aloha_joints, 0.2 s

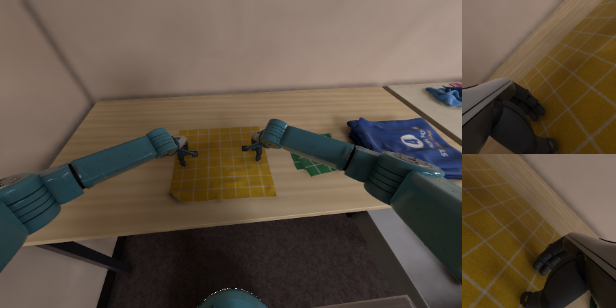R joints 67 28 -75 79 32 -62 59, 619 -158 795, -1 0 -100, 100 -2 -1, 39, tips 15 19 124, 21 74 125, 4 74 125. L joints 70 26 -82 78 32 -59 63, 623 131 796, 2 0 -100, -100 2 -2, 40, tips 14 -19 125, 21 -74 125, 4 -74 125. Torso joints 278. Base. Head -6 49. Camera 157 -8 1330, 66 -7 -75, -10 -99 0
[1.230, 0.455, -1.427, 1.357, 0.562, -1.023, 1.102, 0.42, 0.014, -0.019, 0.125, 0.021, -0.074, 0.125, 0.004, -0.074, 0.125, 1.167, 0.494, -1.311, 1.374, 0.564, -1.076, 1.024, 0.41, 0.015, 0.019, 0.124, 0.021, 0.074, 0.125, 0.004, 0.074, 0.125, 0.278, 0.000, 0.000, 0.000, -0.100, 0.849]

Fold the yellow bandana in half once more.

[1.226, 0.452, -1.428, 1.348, 0.559, -1.017, 1.101, 0.42, 0.015, -0.019, 0.125, 0.021, -0.074, 0.125, 0.004, -0.075, 0.125, 1.164, 0.491, -1.312, 1.366, 0.564, -1.071, 1.023, 0.42, 0.015, 0.019, 0.124, 0.021, 0.074, 0.126, 0.004, 0.074, 0.125, 0.278, 0.000, 0.000, 0.000, -0.101, 0.849]
